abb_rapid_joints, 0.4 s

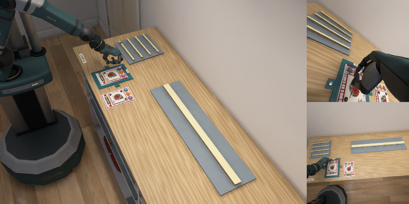R joints -68 18 110 15 -1, 253 518 49, 1 -1 -100, 36 93 0, 0, tips 18 35 106, 19 55 108, 7 43 69. Torso joints 470. Base. Camera 1446 180 1063, -62 29 -73, 43 90 0
MoveAbsJ [-68.0,17.5,110.4,15.3,-0.8], vmax, fine, tool0;
g_MoveTo 0.0;
Set_thumb [17.7,35.3,105.9];
Set_index [19.2,55.3,108.3];
Set_middle [6.6,43.4,68.6];
Set_torso [470.4];
Set_base [0.0,0.0,0.0];

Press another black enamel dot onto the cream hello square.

MoveAbsJ [-67.9,18.1,110.7,14.5,-0.8], vmax, fine, tool0;
Set_thumb [18.3,37.3,105.2];
Set_index [19.6,52.7,107.1];
Set_middle [6.5,43.4,69.2];
Set_base [-0.1,0.0,0.0];
